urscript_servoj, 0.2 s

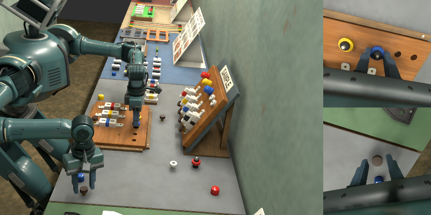R joints 109 86 -110 106 -89 89 -108, 382 -454 832, 0 0 -100, -79 -61 0, 40. L joints 88 6 -84 84 85 -96 85, 455 -45 851, 5 1 -100, 13 -99 0, 29. Torso joints 260. Base. Camera 696 -1318 1595, -10 88 -46, 98 15 8
servoj([1.9099, 1.4947, -1.9122, 1.8484, -1.5520, 1.5590, -1.8805]) # right
rq_move(163) # right
servoj([1.5434, 0.1039, -1.4605, 1.4595, 1.4832, -1.6689, 1.4813]) # left
rq_move(187) # left
set_torso([0.260])
set_base([0.000, 0.000, 0.0000])

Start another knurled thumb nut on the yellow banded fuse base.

servoj([1.9071, 1.4940, -1.9129, 1.8475, -1.5528, 1.5560, -1.8808]) # right
servoj([1.5391, 0.1040, -1.4627, 1.4589, 1.4807, -1.6651, 1.4806]) # left
rq_move(255) # left
set_base([0.000, 0.000, 0.0001])
